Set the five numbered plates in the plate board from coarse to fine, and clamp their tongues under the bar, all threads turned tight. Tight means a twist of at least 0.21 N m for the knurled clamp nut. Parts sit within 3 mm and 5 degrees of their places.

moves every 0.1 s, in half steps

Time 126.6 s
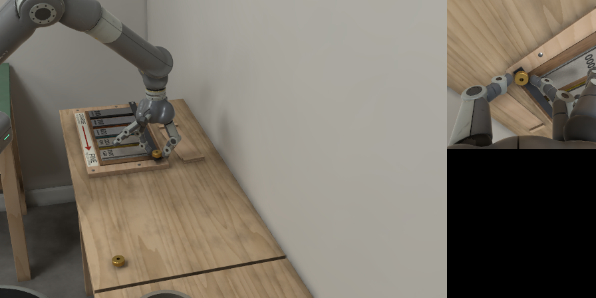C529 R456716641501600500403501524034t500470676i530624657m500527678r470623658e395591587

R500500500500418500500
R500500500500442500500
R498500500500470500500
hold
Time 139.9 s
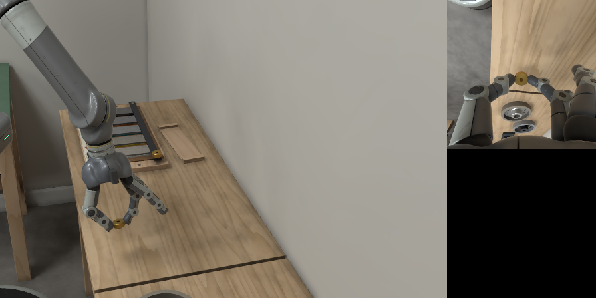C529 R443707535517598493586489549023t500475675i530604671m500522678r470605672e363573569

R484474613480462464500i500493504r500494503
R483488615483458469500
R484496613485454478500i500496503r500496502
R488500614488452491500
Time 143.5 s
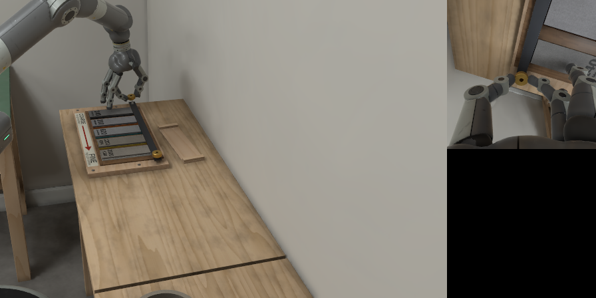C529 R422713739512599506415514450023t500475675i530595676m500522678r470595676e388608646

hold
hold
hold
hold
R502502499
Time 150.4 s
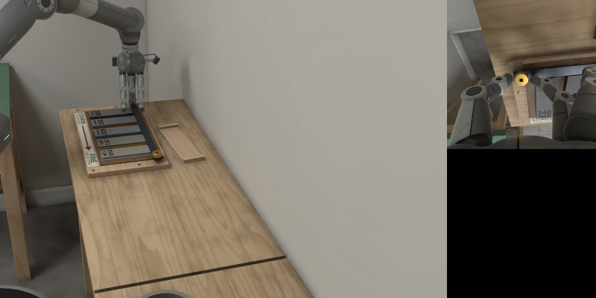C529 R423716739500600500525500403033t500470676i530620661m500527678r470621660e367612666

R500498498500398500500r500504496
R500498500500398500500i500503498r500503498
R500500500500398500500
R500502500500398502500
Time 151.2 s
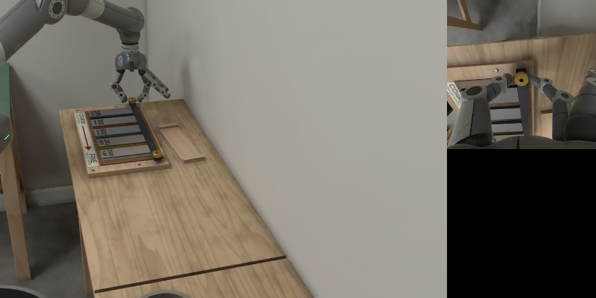C529 R423715740501600500596500529034t500470676i530624657m500527678r470625657e375612660

R500500498500398500500
R500500500500398500500
R500500500500400500500
R500500500498400500500
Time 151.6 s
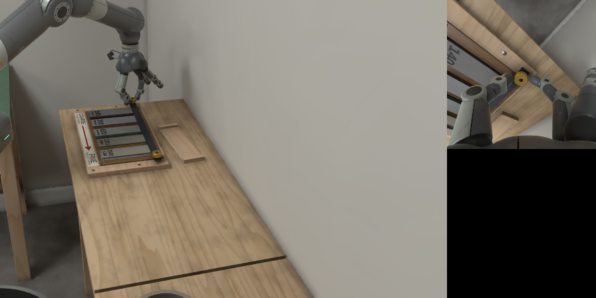C529 R423716740501600500555499583034t500470676i530624657m500527678r470625657e379612657

R498500500498402500500
R500500500500402502500
R500500498500402502500
R500500498500402500500
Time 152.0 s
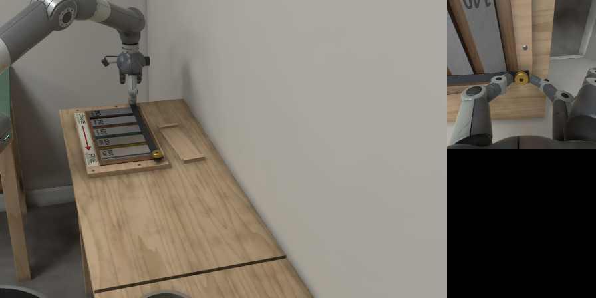C529 R423716740500600500481500598034t500470676i530624657m500527678r470625657e383614655

R498498500500402500500
R500498500500404500500
R500500500500404500500
R500500500500402500500
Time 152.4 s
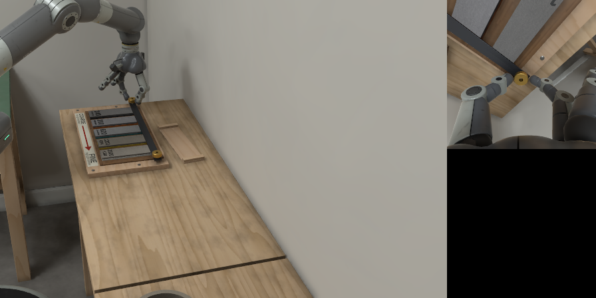C529 R423716740500600500413500550034t500470676i530624657m500527678r470625657e386615653

R500500498500402500500
R500500498500402500500
R500500500500402500500e517510490
R500500500500412500500e524518485
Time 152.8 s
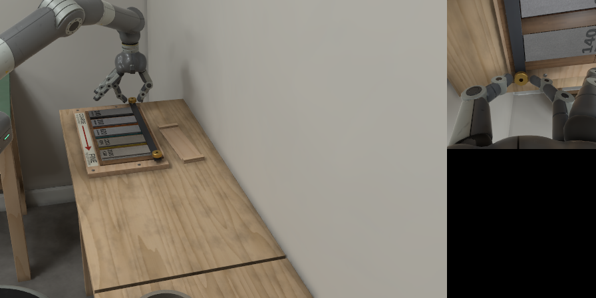C529 R423715740500600500403500476034t500470676i530624657m500527678r470625657e389617651

R500500500500430500500
R500500500500454500500
R500498500500480500500
R500500500500496500500
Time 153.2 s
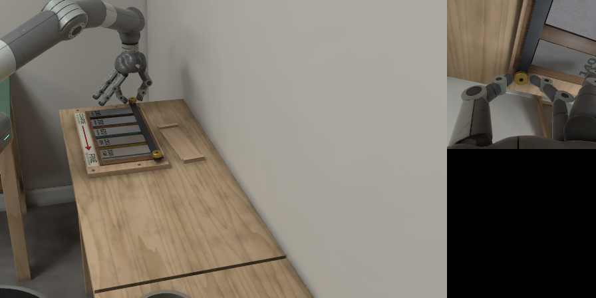C529 R423716739500600500414500449034t500470676i530624657m500527678r470625657e391619650

R500500498
hold
hold
Rt500505500m500495500
hold
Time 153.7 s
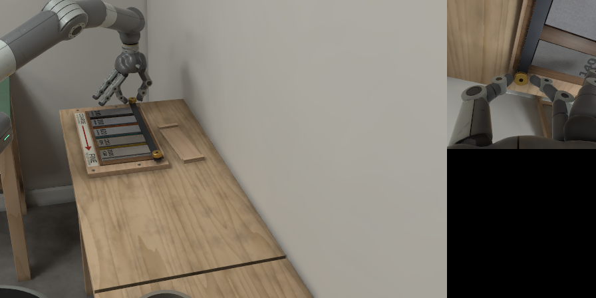C529 R423716739500600500414500449032t500471676i530624657m500527678r470625657e392619650

Rt500505500m500495500
Rt500499500m500495500
Rt500504499m500494498
Rt500508497i500496503m500488495r500496504
Rt500513496i500492507m500483493r500492507
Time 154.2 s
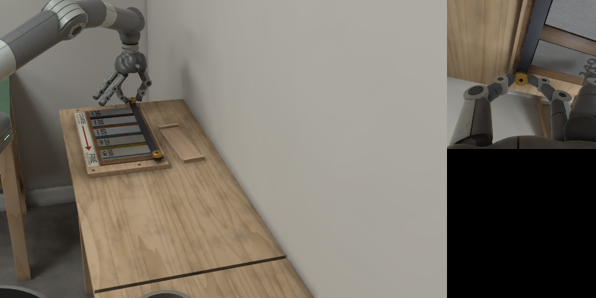C529 R423716739500600500414500449025t500474676i530622659m500522678r470623659e391619650

Rr500491507
R500498500500510500500i500492506m500483494r500492507
R500498500500532500500i500492506r500492506
R500498500500558500500i500492506r500492505
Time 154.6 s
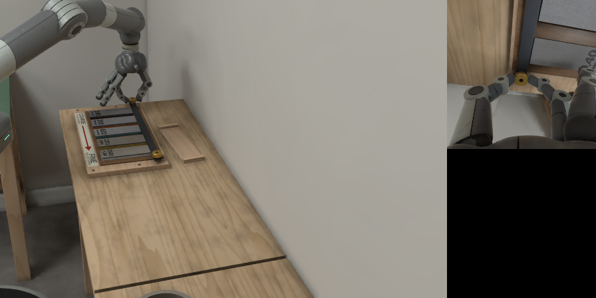C529 R423716739500600500406500465024t500474676i530613667m500522678r470613667e391619650

R500498500500580500500i500492505r500492505e483488510
R500498502500594498500i500494504r500493504
R500498502500598498500i500497502r500492504
R500498500500598500500i500496502r500493504
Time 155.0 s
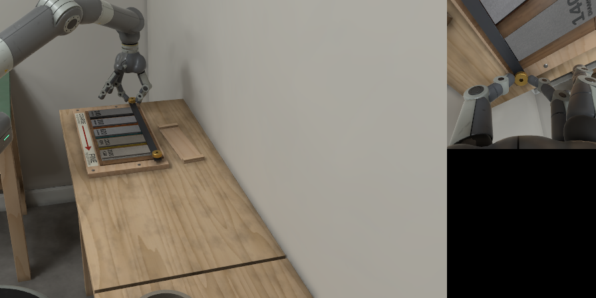C529 R423716740500600500407500536024t500475676i530607671m500522678r470603673e388616652

R500498500500598500500i500497501r500493503
R500498500500598500500i500498501r500494503
R500498500500598500500i500497502
R500500500500598500500i500495502r500497501
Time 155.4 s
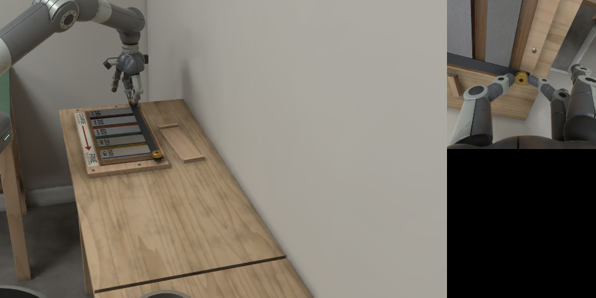C529 R423716740500600500450500586024t500474676i530603673m500522678r470596676e384615654

R500498500500598500500i500497501
R500498500500598500500
R500500500500598498500i500496501
R500498498500598498500
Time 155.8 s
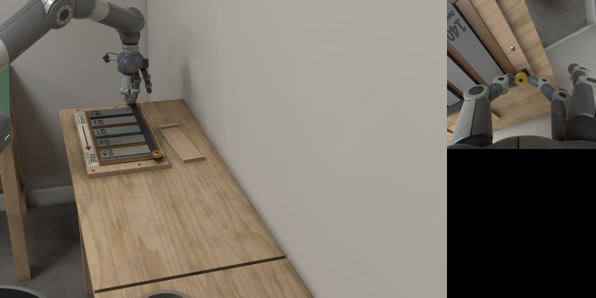C529 R423716740500600500524500597024t500474676i530599674m500522678r470594676e381614657

R500498498500598500500
R500500498502600500500
R500498500502602500500
R500498498500602500500
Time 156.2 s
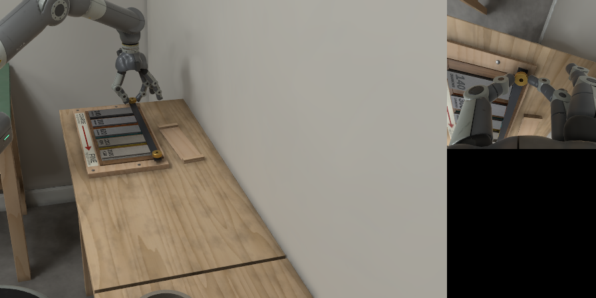C529 R423716740500600500585500552024t500474676i530595676m500522678r470595676e377612659

R500500498500602500500e488498509
R500498498500602500500
R500498498500602500500
R500500500500604500500
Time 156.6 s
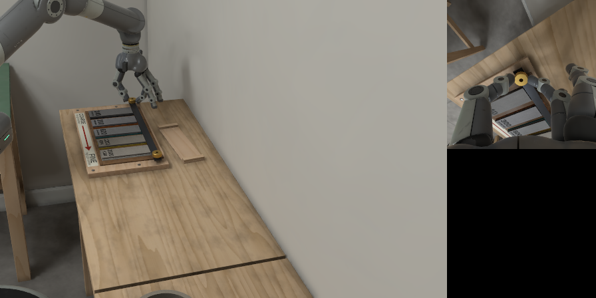C529 R423716740500600500594500465024t500474676i530595676m500522678r470595676e374612661

R498498500500602500500
R499498498500602500500
R499500498500602500500
R498498500500602500500
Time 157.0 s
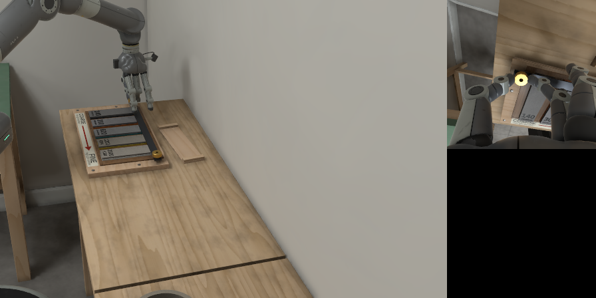C529 R423716739500600500541500409024t500474676i530595676m500522678r470595676e369612664

R498498500500602500500
R498498500500590498500
R498498500500570498500
R500498500500542500500
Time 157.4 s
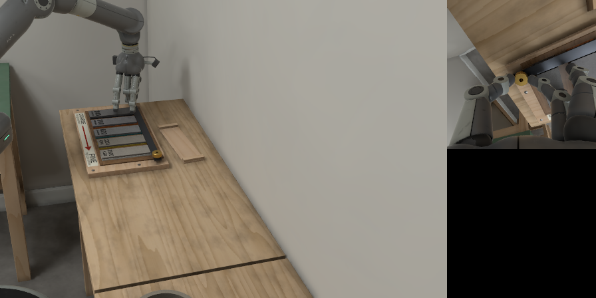C529 R423716739500600500480500402024t500474676i530595676m500522678r470595676e365612667

R500498500500516500500
hold
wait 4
R498498500
hold
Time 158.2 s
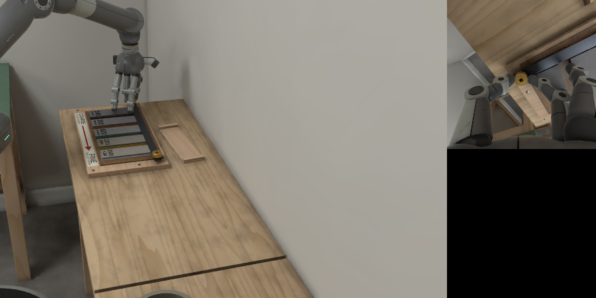C529 R423716739500600500477500403026t500474676i530595676m500523678r470595676e364612667

hold
Rt500508497m500488496
Rt500502499m500496499
Rt500499500m500501500
Rt500498500m500502500
Rt500497500m500503500
hold
Ri500502499m500502500r500502499
Ri500513493r500514493
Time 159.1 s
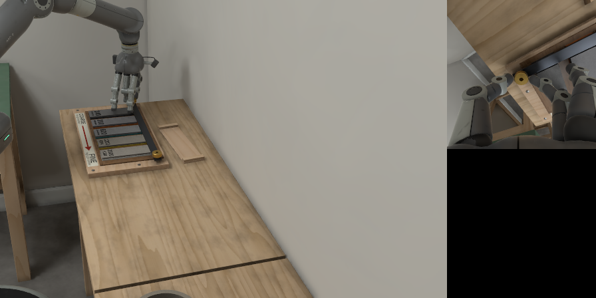C529 R423716739500600500477500403032t500471676i530596675m500526678r470596676e364612667

R500498498500494500500i500520489r500517491
R500498498500474500500m500501500r500517490
R502500500500450500500i500516489r500516489
R502500500498424500500i500511492r500513490
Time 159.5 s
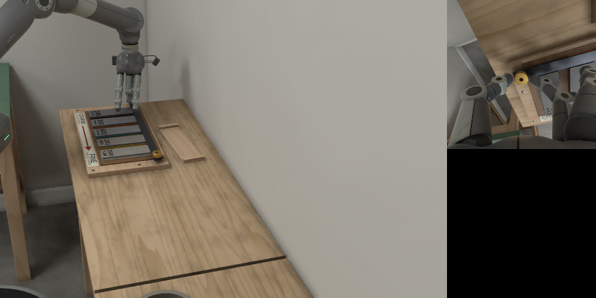C529 R423716739500600500505500400033t500471676i530617663m500527678r470617663e365612666

R500500500498406500500i500509493r500510492
R500500498500398500500
R500500498500398502500
R500500500500398502500i500501499
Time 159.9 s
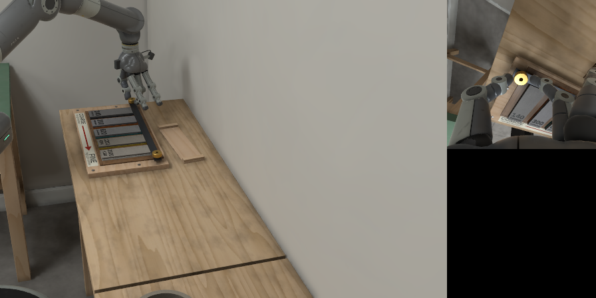C529 R423716739500600500574500433033t500470676i530624658m500527678r470624657e370612664

R500500500500398500500
R500498500500398500500
R500498500500398500500
R500500500500398502500
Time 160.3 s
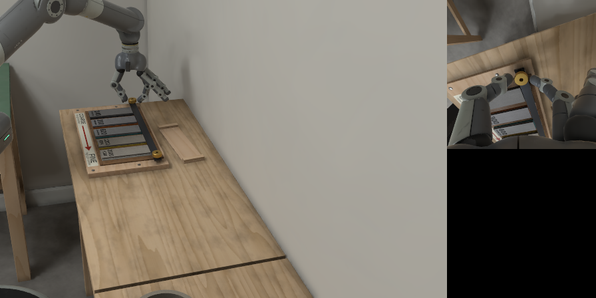C529 R423716740501600500600499507033t500470676i530625657m500527678r470624657e374612661

R500500500500398502500
R500500500500398500500
R500500500500398500500
R500500500500398500500
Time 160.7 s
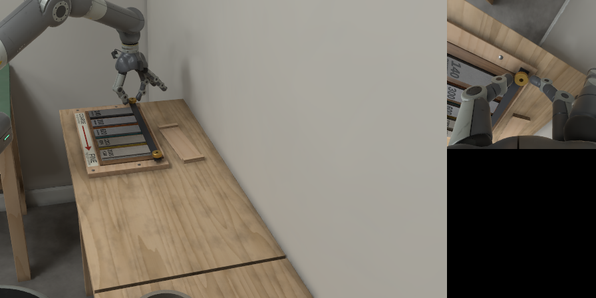C529 R423716740500600500564500577033t500470676i530625657m500527678r470624657e378613658

R500498500500400500500
R499498498500402500500
R499500498500402500500
R500502500500402500500
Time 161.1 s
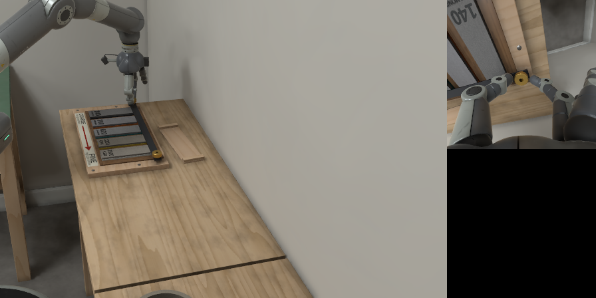C529 R423715740500600500502500600033t500470676i530625657m500527678r470624657e382613656

R500500500498404500500e521512490
R500500500498404500500
R500500498500402500500
R498500500500402500500
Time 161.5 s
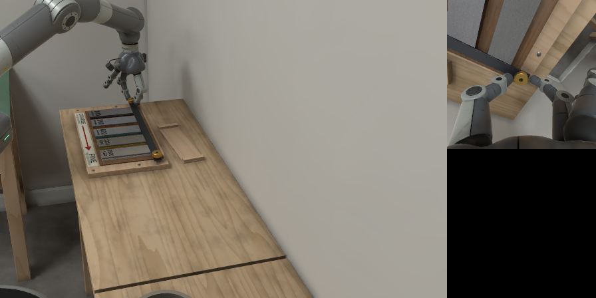C529 R423716740500600500432500573033t500470676i530625657m500527678r470624657e386615653

R500500500500404500500
R500500500500402500500
R500500498500402500500
R499498498498404500500
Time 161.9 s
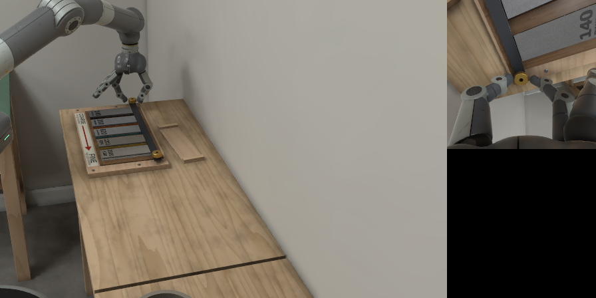C529 R423716739500600500400500496033t500470676i530625657m500527678r470624657e389617651

R498500500498410500500e519516490
R500500500500426500500
R502500499500450500500
R500498500500478500500
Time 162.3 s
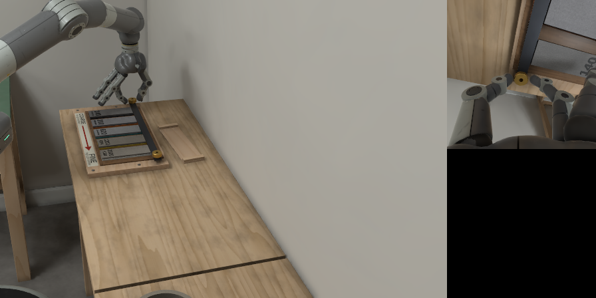C529 R423716739501600500413500451033t500470676i530625657m500527678r470624657e392619650

hold
hold
hold
hold
Rt500502500m500497500
